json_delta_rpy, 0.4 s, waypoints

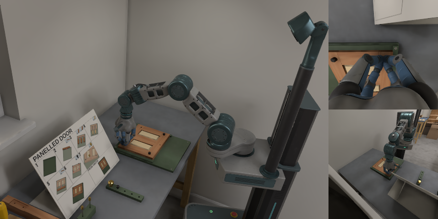R 646 -14 855, 1 0 -100, 45 -89 1, 2, tips 0 -10 159, 10 0 159, 0 11 159, -10 0 159. Base. Camera 418 1279 1850, 3 -86 -51, -99 -9 10

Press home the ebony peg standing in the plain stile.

{"arm": {"position": {"x": -2.8, "y": 15.2, "z": 24.6}, "rotation": {"roll": 0.8, "pitch": -2.2, "yaw": 0.0}, "grip": 0.00, "thumb": {"thumb_x": 0.0, "thumb_y": -1.5, "thumb_z": -1.0}, "index": {"index_x": 1.1, "index_y": 0.0, "index_z": -0.8}, "middle": {"middle_x": 0.0, "middle_y": 0.6, "middle_z": -0.9}, "ring": {"ring_x": -1.1, "ring_y": 0.0, "ring_z": -0.9}}}
